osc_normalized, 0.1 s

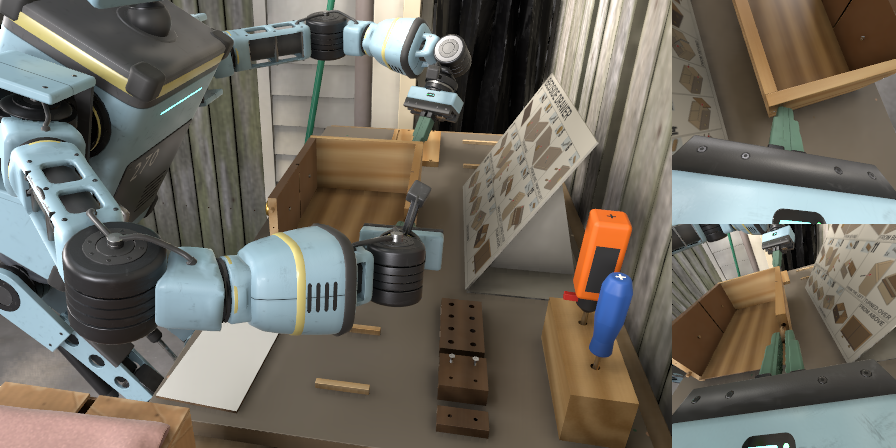R 581 -136 137, 0 97 -25, 100 0 0, 6. L 576 244 139, -29 -53 -80, -88 48 -1, 0. Base. Camera 618 -916 551, -16 87 -46, 98 18 0

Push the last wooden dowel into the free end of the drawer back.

[-0.002, 0.007, 0.004, 0.000, 0.000, 0.000, 1.00, 0.000, 0.000, 0.000, 0.000, 0.000, 0.000, 1.00, 0.000, 0.000, 0.000]
